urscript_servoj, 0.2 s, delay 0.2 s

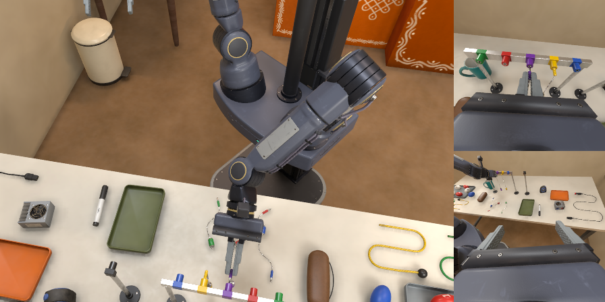R joints 24 -2 -29 84 45 97 76, 358 -412 402, 55 67 -50, 77 -64 -1, 110. L joints -3 25 -1 109 68 -45 120, 587 334 217, 70 50 -50, 58 -81 0, 6. Torso joints 493. Camera 783 521 1090, -39 -41 -83, -72 69 0
servoj([0.4193, -0.0359, -0.5114, 1.4732, 0.7839, 1.6956, 1.3241]) # right
rq_move(0) # right
servoj([-0.0438, 0.4445, -0.0230, 1.9003, 1.1876, -0.7867, 2.0878]) # left
rq_move(242) # left
set_torso([0.493])

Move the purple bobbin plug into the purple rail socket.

servoj([-0.0379, 0.4500, -0.0259, 1.8862, 1.1880, -0.7769, 2.0795]) # left
rq_move(255) # left
